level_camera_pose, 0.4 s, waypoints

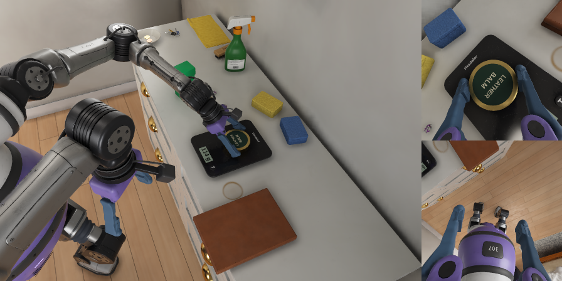R -149 543 291, 0 100 0, -37 0 -93, 100. L 89 781 634, 61 79 -13, -21 0 -98, 88. Camera 820, 1 78 63, 100 -1 0
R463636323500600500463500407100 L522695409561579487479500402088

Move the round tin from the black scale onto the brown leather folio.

L522690409560579487479500402078
